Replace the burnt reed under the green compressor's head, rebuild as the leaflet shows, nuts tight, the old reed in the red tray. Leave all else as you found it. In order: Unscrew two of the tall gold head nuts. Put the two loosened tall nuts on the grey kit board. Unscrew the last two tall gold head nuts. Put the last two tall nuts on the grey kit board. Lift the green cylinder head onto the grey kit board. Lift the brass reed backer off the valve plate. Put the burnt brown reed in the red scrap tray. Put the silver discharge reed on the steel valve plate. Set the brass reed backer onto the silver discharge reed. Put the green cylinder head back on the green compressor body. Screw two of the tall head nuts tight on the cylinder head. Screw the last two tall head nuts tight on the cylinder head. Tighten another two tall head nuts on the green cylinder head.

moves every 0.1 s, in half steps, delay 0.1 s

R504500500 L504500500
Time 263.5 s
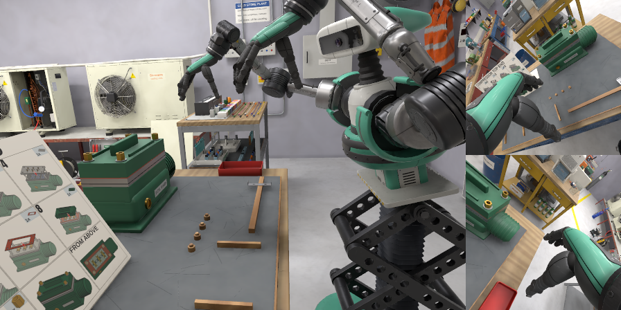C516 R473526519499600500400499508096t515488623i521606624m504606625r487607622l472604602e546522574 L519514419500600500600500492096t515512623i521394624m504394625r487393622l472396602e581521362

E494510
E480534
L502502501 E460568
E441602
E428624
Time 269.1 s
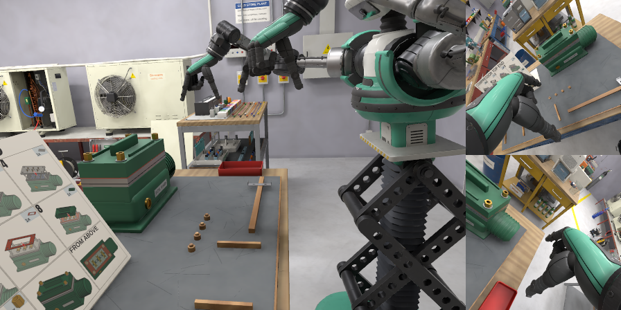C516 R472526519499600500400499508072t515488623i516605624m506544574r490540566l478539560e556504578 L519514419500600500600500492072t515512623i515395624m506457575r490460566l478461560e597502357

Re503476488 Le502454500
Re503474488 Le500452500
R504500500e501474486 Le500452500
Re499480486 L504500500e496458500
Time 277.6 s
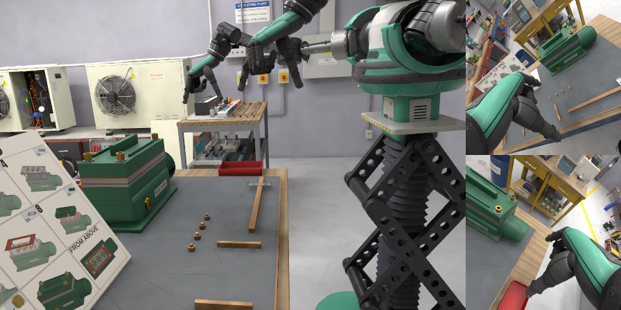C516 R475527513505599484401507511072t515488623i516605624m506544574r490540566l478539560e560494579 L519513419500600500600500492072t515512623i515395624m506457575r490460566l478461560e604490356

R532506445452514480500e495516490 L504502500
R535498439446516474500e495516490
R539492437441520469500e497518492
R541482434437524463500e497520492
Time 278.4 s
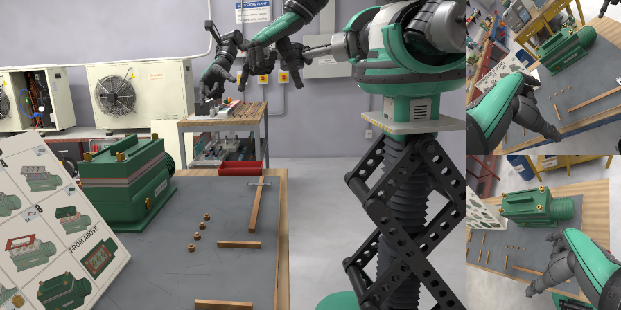C516 R489519485524545414421561510072t515488623i516605624m506544574r490540566l478539560e563499582 L519514419500600500600500492072t515512623i515395624m506457575r490460566l478461560e604490356

R523426462422534426500e502524496
R514422475421534420500e502524496
R505418488421534412500e504528496
R492418503420532404500e504528496
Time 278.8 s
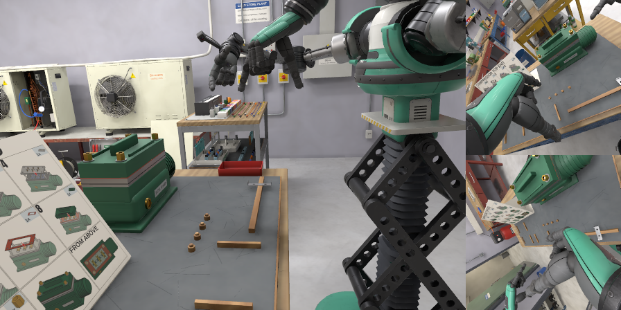C516 R492502478509483402462591481072t515488623i516605624m506544574r490540566l478539560e565503584 L519514419500600500600500492072t515512623i515395624m506457575r490460566l478461560e604490356

R481420516419528398500e504526496
R468428529417526392500e502524494
R455438538417526386500e502522494
R441452541416524380500e495516488
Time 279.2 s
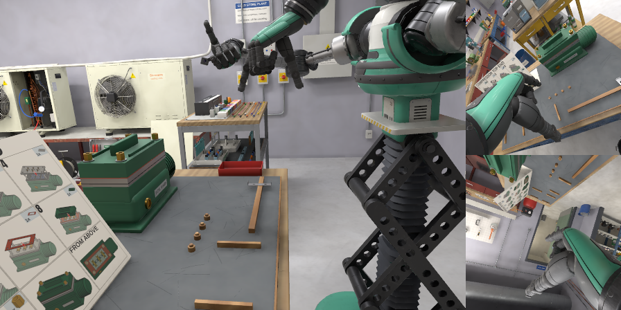C516 R485484482461443428518572433072t515488623i516605624m506544574r490540566l478539560e568506586 L519514419500600500600500492072t515512623i515395624m506457575r490460566l478461560e604490356

R429468540413524373500e489510483
R420490533413526369500e480502476
R425512520417530372500
R437532509428532381500
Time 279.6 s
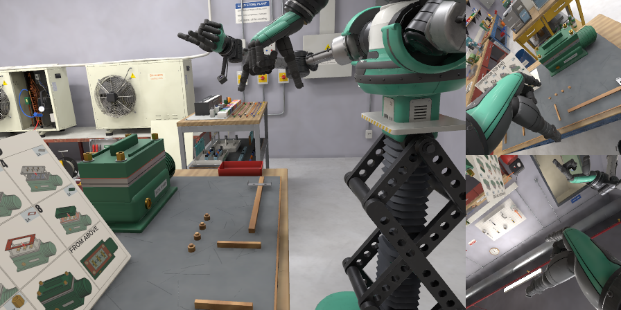C516 R468480491409473467536493407072t515488623i516605624m506544574r490540566l478539560e568507586 L519514419500600500600500492072t515512623i515395624m506457575r490460566l478461560e604490356

R454544500437532391500
R470552496444534400500e467470465
R483558493450538408500e467466463
R496560496455540413500e469462464
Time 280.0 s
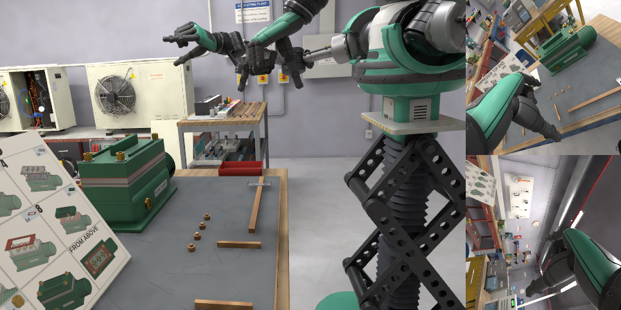C516 R458492492408537487489442420072t515488623i516605624m506544574r490540566l478539560e564504582 L519514419500600500600500492072t515512623i515395624m506457575r490460566l478461560e604490356

R510562495459542419500e471462464
R522560498464546427500e473464464
R532556501470548432500e477468466
R539552505475548438500e479470466
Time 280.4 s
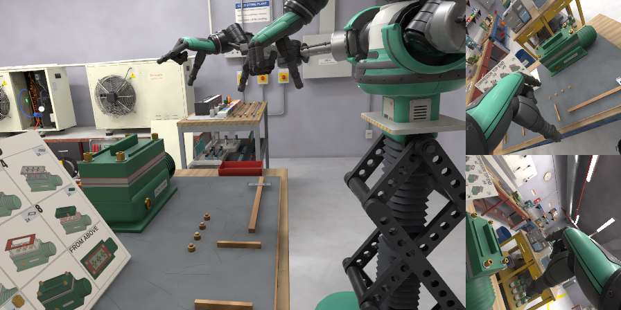C516 R461506492438578493435444449072t515488623i516605624m506544574r490540566l478539560e559497577 L519514419500600500600500492072t515512623i515395624m506457575r490460566l478461560e604490356

R543546509479548443500e479470464
R547542510484548451500e481474465
R547536512488546457500e483478467
R547530512493544462500e483478465
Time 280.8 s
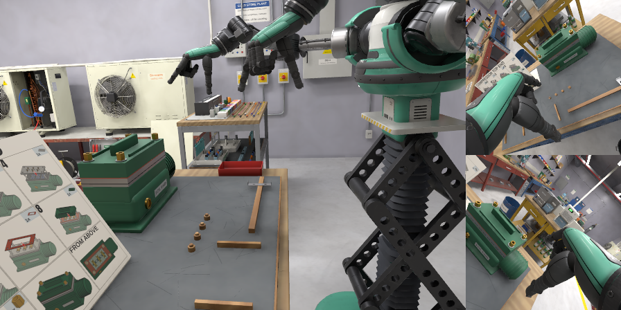C516 R470516494469595496407469482072t515488623i516605624m506544574r490540566l478539560e557490573 L519514419500600500600500492072t515512623i515395624m506457575r490460566l478461560e604490356

R545524514497540466500e485478467
R543518515500536472500e488484471
R537514515500532478500e490488475
R533512513501528484500e490494477
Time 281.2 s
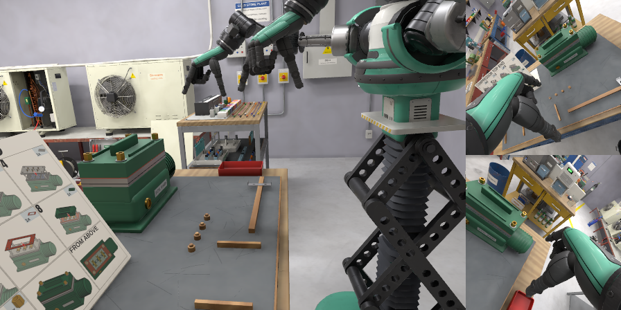C516 R479521497490600498401491509072t515488623i516605624m506544574r490540566l478539560e555485570 L519514419500600500600500492072t515512623i515395624m506457575r490460566l478461560e604490356

R529506510501522486500e492494481
R523506508501516490500e493500483
R515502507502512494500e493500483
R510502503502506496500e493500483
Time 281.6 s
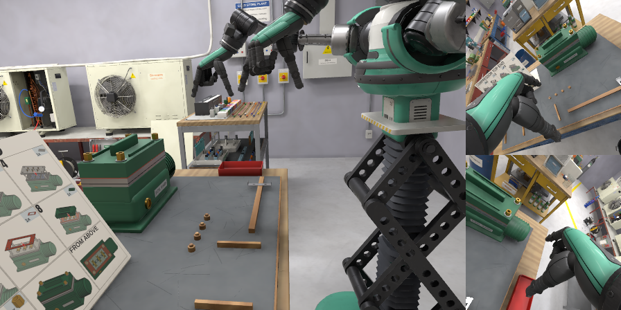C516 R484522499499600499403499524072t515488623i516605624m506544574r490540566l478539560e555483568 L519514419500600500600500492072t515512623i515395624m506457575r490460566l478461560e604490356

hold
hold
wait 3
R506502500
R508502499
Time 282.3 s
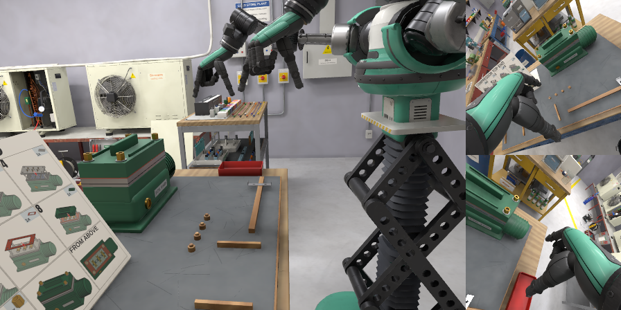C516 R485522499500600500403500525072t515488623i516605624m506544574r490540566l478539560e555483568 L519514419500600500600500492072t515512623i515395624m506457575r490460566l478461560e604490356

hold
hold
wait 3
R494504500t500504501i500497501 L495504506500504500500t500496501i500509502
R482506503t500509501i499491501 L483508513500508500500t500491502i500515502
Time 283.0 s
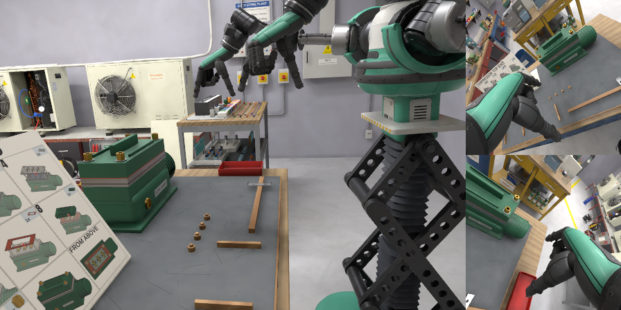C516 R485522499500600500403500525072t515488623i516605624m506544574r490540566l478539560e555483568 L519514419500600500600500492072t515512623i515395624m506457575r490460566l478461560e604490356

R462512505t500511501i500489501 L460516527502514500500t500489501i500516501
R444518505t500513500i500488500 L441522541502520500500t500487500i500512500
R426522506t500512500i500487500 L426528550500526500500t500489500i500511500
R416524509t500513500i500487500 L418530555500528502500t500489500i500512500
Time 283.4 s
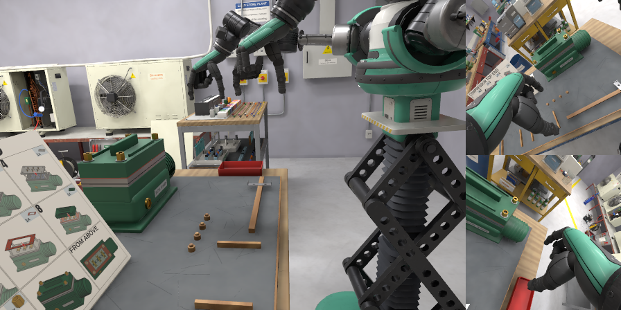C516 R478524500500600500403500525054t515499624i515593625m506544574r490540566l478539560e553484565 L511516424500600500599500483051t515500625i515412625m506457575r490460566l478461560e597485358

R420524508500500502500t500514500i500487500 L414532557502528502500t500488500i500512500e398452548
R434520507t500513500i500487500 L416532559502528502500t500489500i500511500
R456512506t500511500i500489500 L416530559500530502500t500490500i500505500
R476508504t500508500i500496500 L418532559500530502500t500491500i500504500
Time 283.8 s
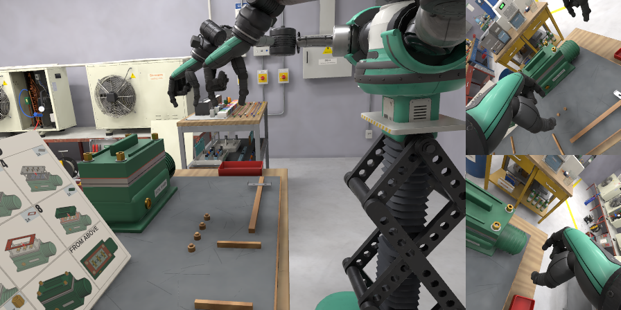C516 R461529501501600500403501525030t515516624i515577625m506544574r490540566l478539560e550487555 L494522435501600500593499464030t515486625i515426626m506457575r490460566l478461560e580477365

R492504503t500501500i500497500 L422528556502526502500t500497500i500507499
R500502502t500502500 L430526550502524502500t501482496i502522494m500500497r500500498l501500498
Rt501509498i501489498m500500499r500500499l501500499 L451520536502518502500t500497500i499500500m500499500r500501500l501500500
Rt500501500i500499500m500500501r500499500l501500500 L472512522502512502500r500500501
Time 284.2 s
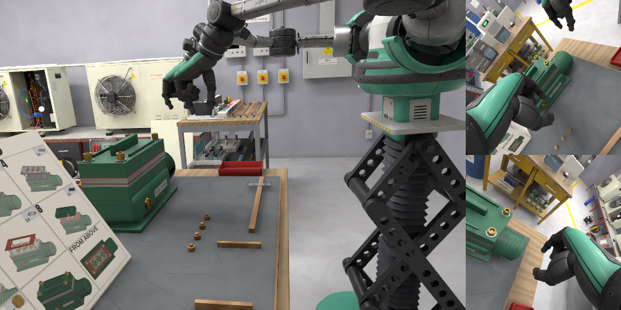C516 R457530502500600500403500525021t515522624i515572625m506544574r490540566l478539560e550487552 L479527445501600500586499449020t515479625i515432625m506457574r490460566l478461560e565475376

Rt501511498i501489498m500500499r500500499l500500499 L489504509i499488503m500500502r500500501l500500501
Rt499496501i499504501m500500501r500500501l500500501
L504500500500500502500
Rt499494501 Li500499500
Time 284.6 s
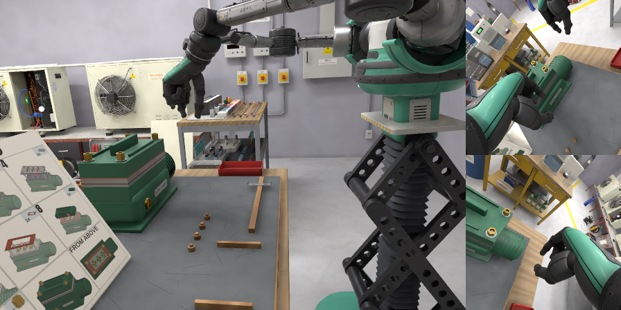C516 R457530502500600500403500525009t516529623i516564624m506543574r490540565l479539559e550487552 L473530449501600501582500443018t515476625i515431626m506456575r490460566l479461560e561476379

hold
B504504499
B510511497
B517520495
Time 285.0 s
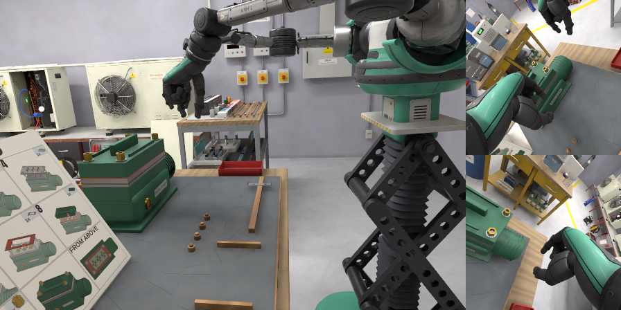C516 R457530502500600500403500525018t515523624i515570625m506543575r490540566l479539560e549487552 L473529449500600501582500443019t515476625i515430626m506457575r490460566l479461560e560476379

L497508492 B523527493
B528534492
B532538491
B534540490
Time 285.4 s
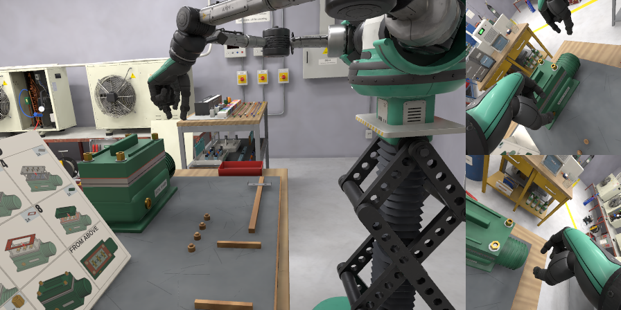C516 R448530495500600500404500527018t515523624i515570625m506543575r490540566l479539560e541487544 L463530443500600501581500441019t515476625i515430626m506457575r490460566l479461560e549476371

B535540490
B533539491
B530536492
R480512505 B527531492
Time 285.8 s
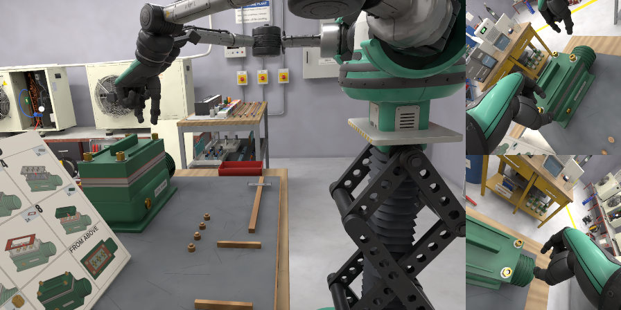C516 R436528484499600500404499530018t515523624i515570625m506543575r490540566l479539560e527488528 L449529431499600501579501439019t515476625i515430626m506457575r490460566l479461560e529477359

B522525493
B516517495
B508509498
hold
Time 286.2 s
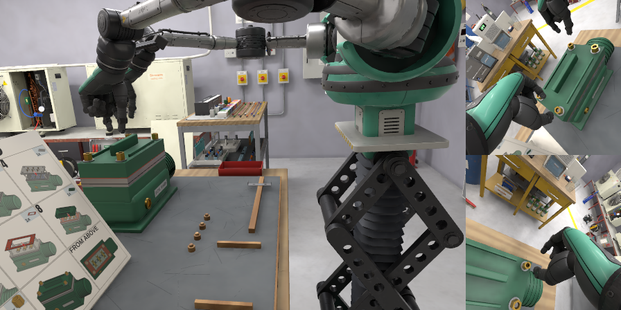C516 R421531478501600500405501532018t515523624i515570625m506543575r490540566l479539560e518488519 L433531425501600501578500437019t515476625i515430626m506457575r490460566l479461560e516477352

hold
hold
hold
hold
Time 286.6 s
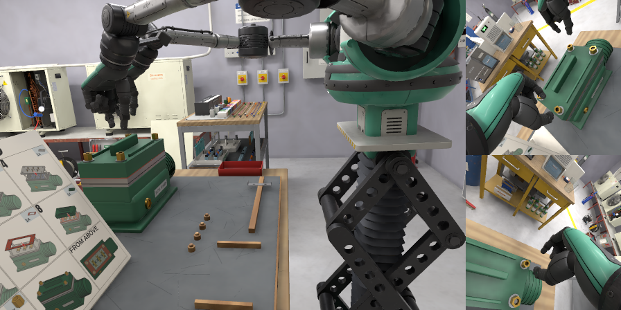C516 R423529478500600500405500532018t515523624i515570625m506543575r490540566l479539560e517488519 L436529425500600501578501437019t515476625i515430626m506457575r490460566l479461560e516477352

hold
hold
hold
hold
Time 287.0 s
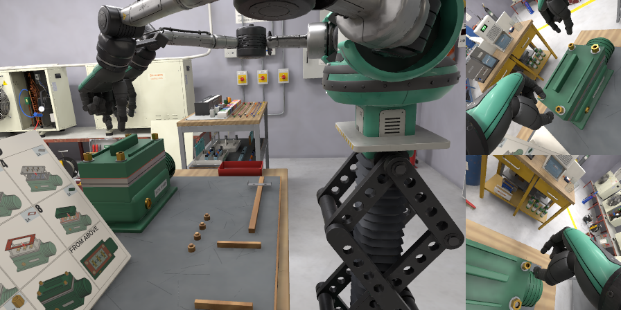C516 R422530478500600500405500532018t515523624i515570625m506543575r490540566l479539560e517488519 L435530424500600501578500438019t515476625i515430626m506457575r490460566l479461560e516477351

hold
R500504500500504500500 L498510500
R500508498500508500500 L500524498
R502514498500514500500 L500544498
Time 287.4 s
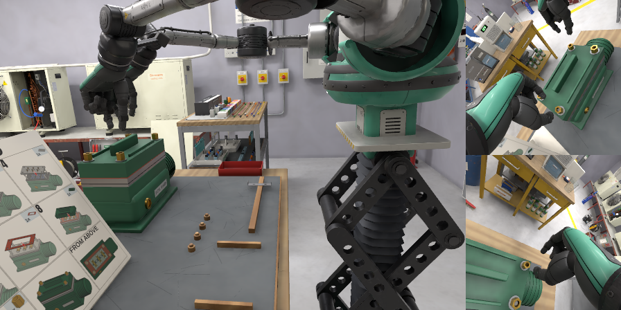C516 R422530478500600500405500532018t515523624i515570625m506543575r490540566l479539560e517488519 L435530425500600501578500438019t515476625i515430626m506457575r490460566l479461560e516477351

R502520498500522500500 L500556498
R503526495500528500500 L500558500498500500500
R501530496500532500500 L498550500
R501530496500530500500 L498538500
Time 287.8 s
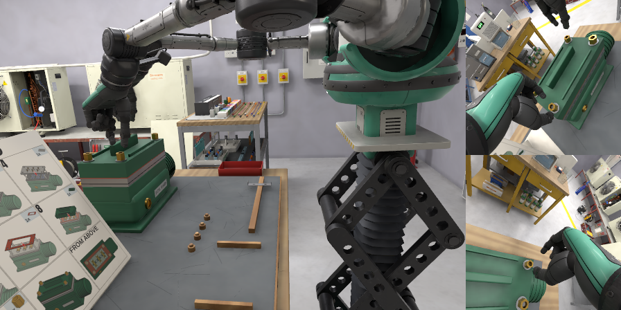C516 R423533478500600500410500543018t515523624i515570625m506543575r490540566l479539560e516489515 L435539424500600501578500437019t515476625i515430626m506457575r490460566l479461560e515481352

R502528498502528500500 L500528500
R502528500502518502500 L502514500
R502530498500510502500
R502528500
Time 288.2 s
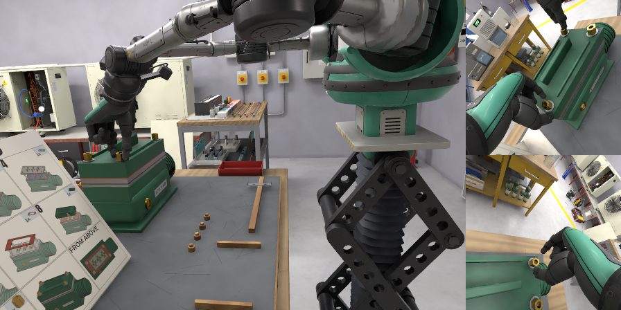C516 R423540477500600500421500561018t515523624i515570625m506543575r490540566l479539560e516492508 L434547424500600500578500437019t515476625i515430626m506457575r490460566l479461560e514483352

R502524500
R500514502
R500506500
hold
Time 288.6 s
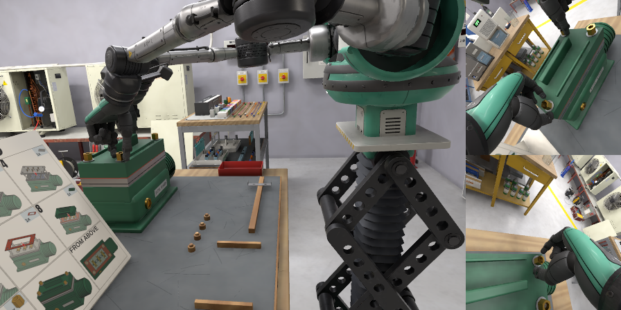C516 R423545477500600500422500563018t515523624i515570625m506543575r490540566l479539560e516495507 L435547424500600500578500437019t515476625i515430626m506457575r490460566l479461560e514483352

hold
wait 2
R498498500
hold
R498496500
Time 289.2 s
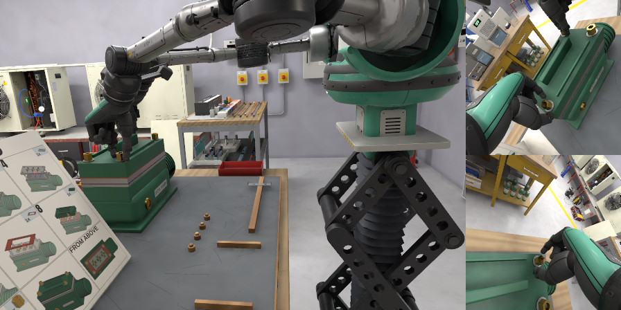C516 R423545477500600500422500562018t515523624i515570625m506543575r490540566l479539560e516495507 L435547424500600500578500438019t515476625i515430626m506457575r490460566l479461560e514483352

hold
hold
hold
R504504499
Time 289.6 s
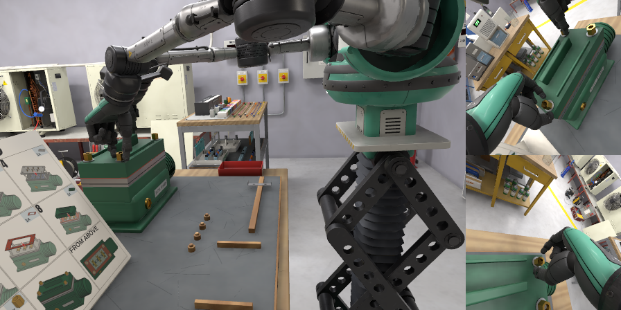C516 R423545477500600500422500562018t515523624i515570625m506543575r490540566l479539560e516494507 L435547424500600500578500438019t515476625i515430626m506457575r490460566l479461560e514483352

R506506499500500498500t500503500i500498500 Lt500496500i500503500
Rt500506500i500495500 Lt500494500i500506500
Lt500494500
Rt500505500i500495500 Lt500495500i500506500
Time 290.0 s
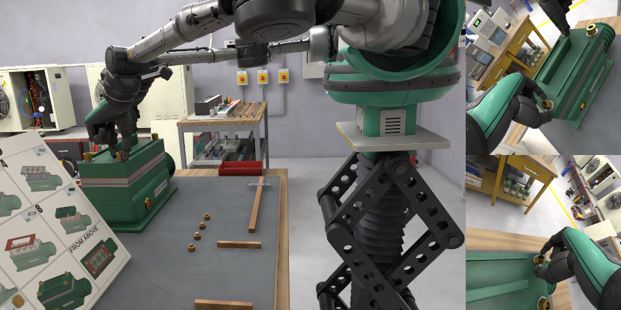C516 R423546477500600500422501562013t515527624i515567625m506543575r490540566l479539560e516495507 L435547424500600500578500438013t515472625i515433626m506457575r490460566l479461560e514483352

Rt500504500i500495500 Lt500495500i500506500
Rt500504500i500495500 Lt500495500i501506500
Rt500504500i500495500 Lt500497500i501506500
Rt500504500i500499500 Lt500492498i501508498m500500499
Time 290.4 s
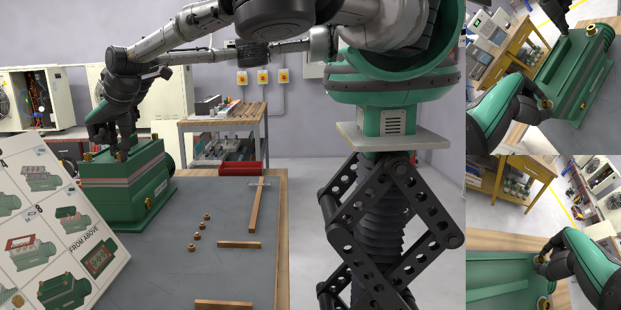C516 R423546477500600500422501562006t515532624i515562626m506543575r490540566l479539560e516495507 L435547424500600500578500438006t515468625i516439626m506457575r490460566l479461560e514483352

Rt500506498i501492497r500500499l500500499 Lt502477491i504523490m500500497r500500497l500500498
Rt502521492i504477491m500500497r500500497l500500497 Lt505463482i507535480l501500497
Rt504534483i507465481l501500497 Lt505460478i507538476m500500497r500500497
Rt505538480i508462478m500500497r500500497 Lt506460478i504538476m500500497r500500497l501499497
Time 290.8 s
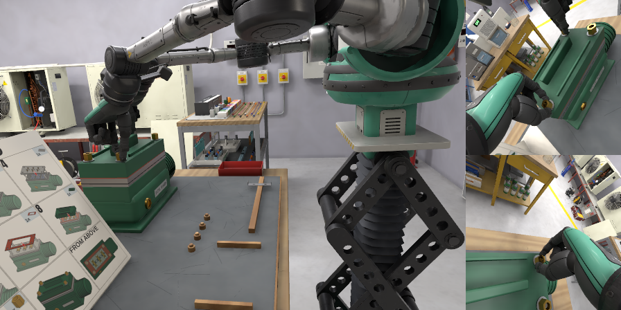C516 R423546477501600500422501562003t515534624i516560625m506544573r490540565l478539558e516495507 L434547424500600500578500438003t514466624i518442626m506457572r490460564l479461557e514483352

Ri508462478m500500497r500500497l501501497 Lt508460478i507538477m500500497r500500497
Rm500500497 Lm500500497r500500497l500500498
R500498500500498500500m500500497r500500497 L500498500500496500500m500500497r500500497l500500498
R500500500500484500500m500500497r500500497l500500498 L500498500500484500500
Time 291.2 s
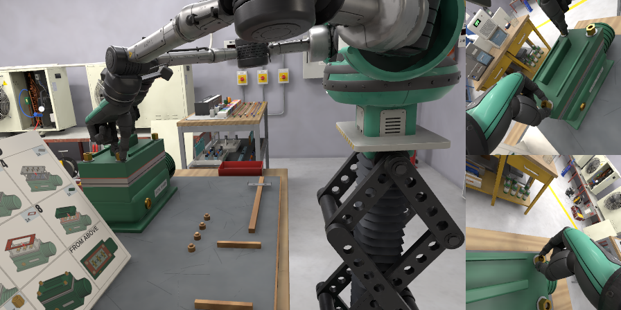C516 R423546477500600500422500562002t515535624i516560625m506544570r490540561l479540555e516495507 L435547425500600500578500438002t513466624i516442625m507456568r490460560l479460555e514483352

R500500500500470500500 L500498500500470500500t510460478m500500497r500499497l500499498e499480506
R502500500500460500500m500500497r500501497l500500498 L498498500500460500500
R502500500500458500500 L498498500500458500500m500500497l500499498
R500500500500458498500m500500497r500501498l500501498 L500498500500458500500
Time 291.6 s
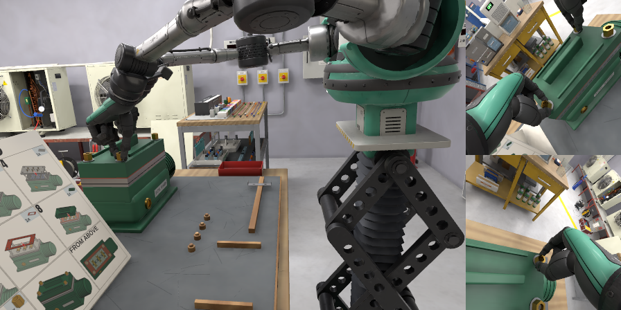C516 R423546477500600500410500545002t515535624i516560625m506544566r490540558l479540553e516495513 L435547424500600500590500456003t514467624i516442625m507456565r490459557l479459552e514480353

R500500500498460498500e506498538 L500498500500460500500i508537478m500499498r499499499l500499499
R500502500498460500500 L500498500498460500500
R500502500498462500500m500501498r500501499l500501499 L500498500498462500500e489490520
R500500500500474500500 L500498500500474500500r500498499
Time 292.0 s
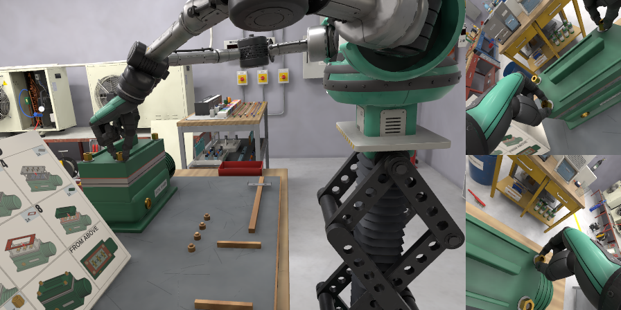C516 R423546477500600500402500518002t515535624i516560625m506544564r490541557l478541551e518495521 L435547424500600500598500482003t514466624i516442625m507455563r490458556l478458551e513479355

hold
Rr499502499
hold
Rt504529486i506470485r500501500 Lt507468486i506530485
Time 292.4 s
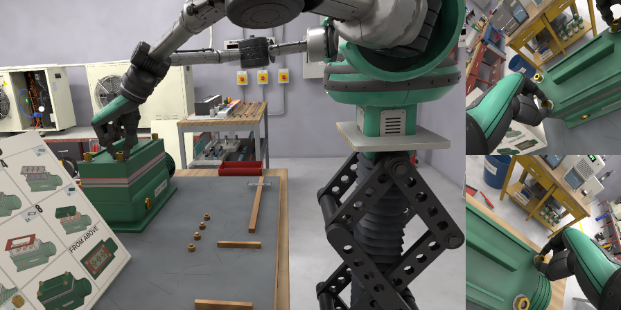C516 R423546477500600500400500510002t515535624i516560625m506545563r490543556l478542551e518496524 L435547424500600501600500490003t514466624i516442625m507455563r490457556l478458551e512478357

Rt501510497i502489497r500499500 Lt502489497i502511497
R500502500500500498500t500499500i500501500 Lt500501500i500499500
Rt500499500i500501500r500499500 Lt500501500i500499500
Rt500499500i500502500 Lt500501499i500499499
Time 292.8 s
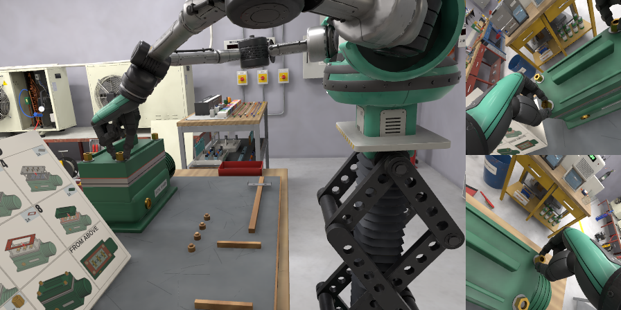C516 R423546477500600500400500510005t515533624i516562626m506545563r490542556l478542551e518496523 L435547424500600500600500490006t514468625i516440626m507455563r490457556l478458551e512478357

R500500500t500498500i500502500 Lt500501499i499498499
Rt500494500i499505500m500500502r500499502l500499501 Lt500505499i499495499m500500502r500501501l500501501
Rt500494500r500499504 Lt501505500i499494500m500501505r500501502l500500503
Rt500496500i499502500m500499507l501498505 Li500496500m500501504r500502506l500501504
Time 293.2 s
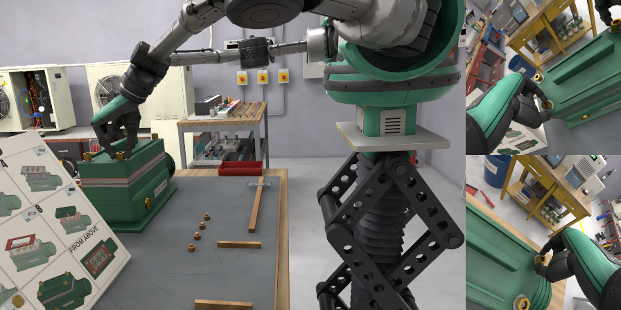C516 R423546477501600500400501510011t515529624i515566626m506545564r490541557l478541551e518496523 L434547424500600500600500490011t514472624i515436625m507455564r490457556l478459552e512478357

Rm500499504r500499506l501499504 Lt501500501m500501507r500501504l501503504
R502498500i500499500m500499507l501499506 Lr500501507l501502505
R510498499m500500505r500500504 L510498501m499500505r500501505
R518496497m500500505r500500502l500499504 L518496497
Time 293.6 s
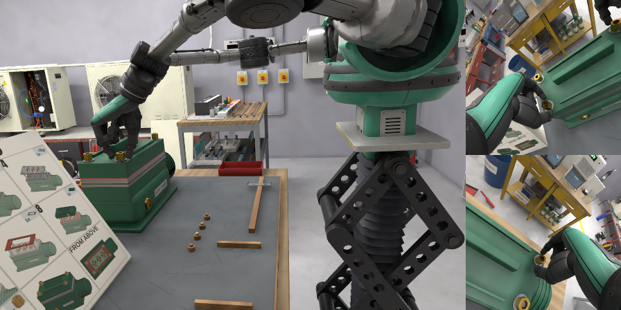C516 R423546477501600500400501510014t515527624i515567626m506544569r490540563l478540556e518496523 L435547424500600500600500490014t515473625i515433625m507457571r490459562l478461556e512478357

R518498485t500501500r500500502l500500502 L518496483m500500502l500500502
R508498475m500500502r500500502 L508498473r500500501
R480498477i501495499 L481500479m500500501
R456498492i501494499 L459500494i500504500
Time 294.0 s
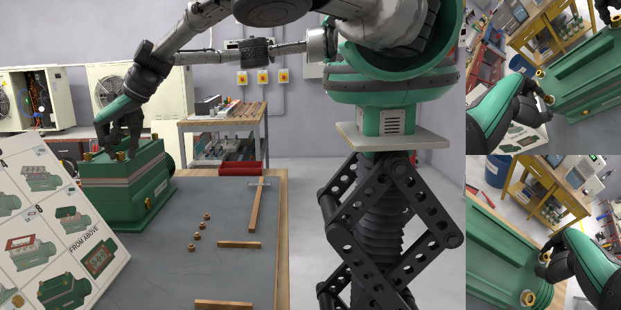C516 R425545474500600500400500510014t515527624i514570626m507543574r490540566l478539560e518496524 L437546421500600500600500490014t515473625i515432625m507457574r490460566l478461560e514478353

R468498515 L466498515e480494531
R492502531i499500500 L490500530i499501500
R502500540i500501500 L502498540
R504500542t498500500 L506498542
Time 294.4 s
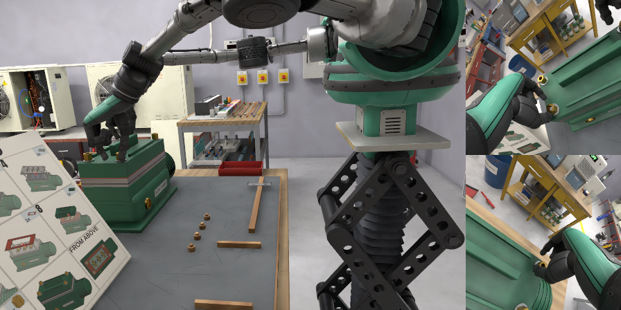C516 R420545476501600500400501509013t518526624i515566625m507543574r490540566l478539560e517496519 L432547423500600500600500490015t510475625i515434625m506457574r490460566l478461560e511478358

R525500531t495502500 L526496528t507496499
R544500512t496505499e516496556 L544498510t507493499
R532502485t499502500e508494525 L532500485t503496499
R507498469 L507500469t500499500
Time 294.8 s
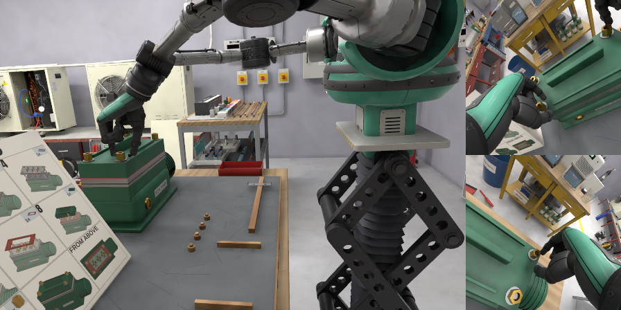C516 R426545481500600500400500510013t514527624i515566625m507544574r490540566l478539560e520496528 L437546428500600500599500490012t516472624i515434625m506457574r490460566l478461560e511478358

R498498458 L498498460t499501500
R497498456 L496500458i500501500
R479498469i501495499 L478502473
R458496492i501494499 L459500494i500504499e482498527
